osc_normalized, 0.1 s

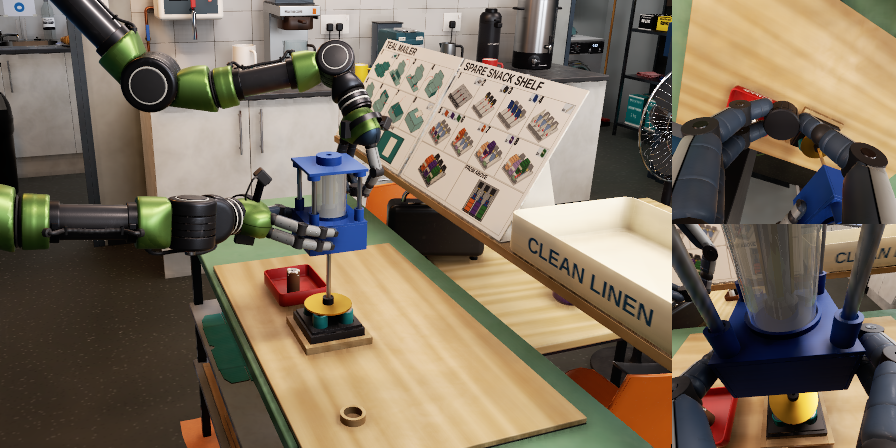R 526 -156 219, 97 -1 -26, -1 -100 0, 93, tips 0 -54 145, 12 56 147, -12 56 147. L 663 -12 232, 0 -1 -100, 34 -94 1, 22, tips 0 19 145, 12 -18 146, -12 -20 146. Base. Camera 166 -1206 644, 33 87 -35, 94 -35 1

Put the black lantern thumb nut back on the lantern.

[0.002, 0.000, -0.029, 0.000, 0.000, 0.000, -0.24, 0.000, 0.000, 0.000, 0.000, 0.000, 0.000, 0.000, 0.000, 0.000, 0.000, 0.000, 0.000, 0.000, 0.000, 0.000, 0.89, 0.000, 0.000, 0.000, 0.000, 0.000, 0.000, 0.000, 0.000, 0.000, 0.000, 0.000, 0.000]
